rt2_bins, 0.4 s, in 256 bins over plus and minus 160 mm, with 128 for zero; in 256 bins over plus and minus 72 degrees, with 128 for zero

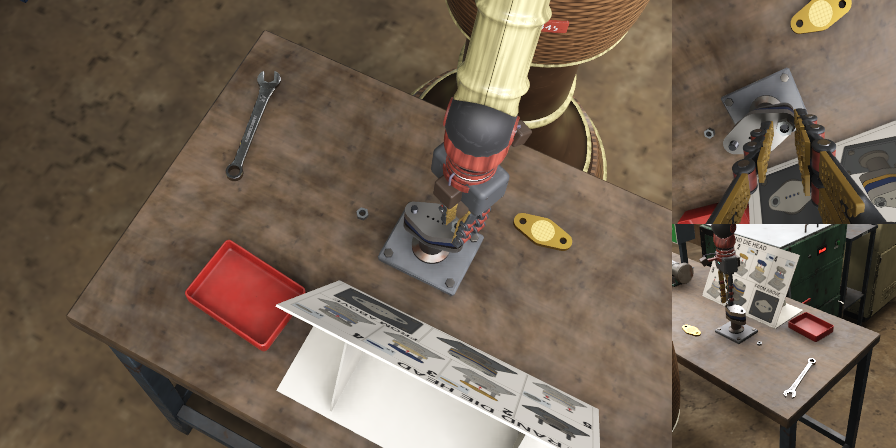R 562 -108 137, -1 0 -100, 66 75 -1, 24. Camera 1139 -167 1356, -41 -8 -91, -15 99 -2

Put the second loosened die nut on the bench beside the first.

0 128 129 127 128 128 42 209
